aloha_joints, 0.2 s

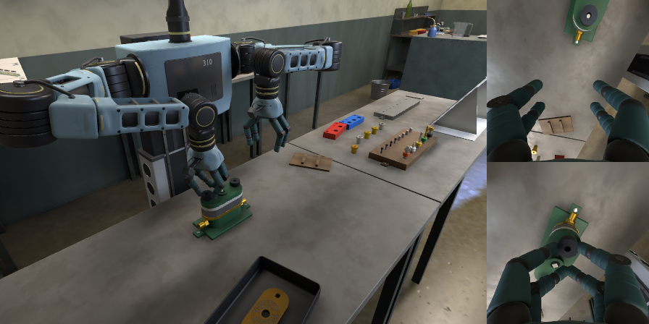R joints 99 54 -106 137 -89 75 55, 315 -130 120, -5 9 -99, -90 -44 0, 21, tips 19 -19 130, 19 19 130, -19 5 127, -19 -5 126. L joints 92 36 -84 128 -85 95 -74, 329 72 191, 0 0 -100, -97 -25 -1, 69, tips 18 42 131, 19 -42 131, -19 -43 131, -19 42 131. Torso joints 735. Base. Camera 834 -503 554, -63 60 -49, 70 72 -2
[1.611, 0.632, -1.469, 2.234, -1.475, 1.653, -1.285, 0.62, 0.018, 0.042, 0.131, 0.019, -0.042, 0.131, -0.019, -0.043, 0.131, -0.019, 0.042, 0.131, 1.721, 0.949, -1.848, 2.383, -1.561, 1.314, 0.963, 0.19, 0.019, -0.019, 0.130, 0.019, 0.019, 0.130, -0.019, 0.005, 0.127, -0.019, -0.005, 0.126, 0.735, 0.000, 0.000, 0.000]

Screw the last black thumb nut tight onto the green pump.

[1.608, 0.632, -1.472, 2.235, -1.480, 1.650, -1.284, 0.62, 0.018, 0.043, 0.131, 0.019, -0.043, 0.131, -0.019, -0.043, 0.131, -0.019, 0.043, 0.131, 1.718, 0.956, -1.856, 2.397, -1.639, 1.290, 1.622, 0.05, 0.019, 0.003, 0.121, 0.019, -0.015, 0.112, -0.019, -0.015, 0.115, -0.019, 0.014, 0.114, 0.736, 0.000, 0.000, 0.000]
